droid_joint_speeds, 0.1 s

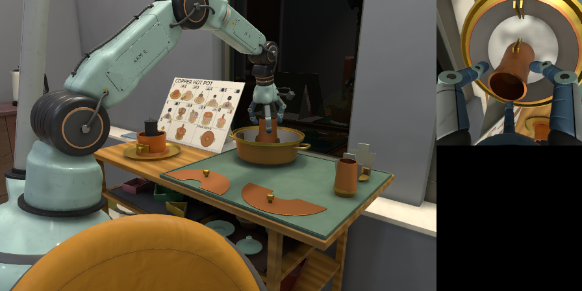R joints -11 34 69 2 51 -161, 635 137 138, 23 11 -97, -96 19 -21, 79, tips 0 -48 146, 41 24 146, -41 24 147. Torso joints 145. Base. Camera -163 -704 389, 55 79 -28, 82 -57 -1

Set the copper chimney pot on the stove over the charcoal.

[0.00, 0.00, 0.00, 0.00, 0.00, 0.00, 0.51, 0.000, 0.000, 0.000, 0.000, 0.000, 0.000, 0.000, 0.000, 0.000, 0.000, 0.000, 0.000, 0.00]
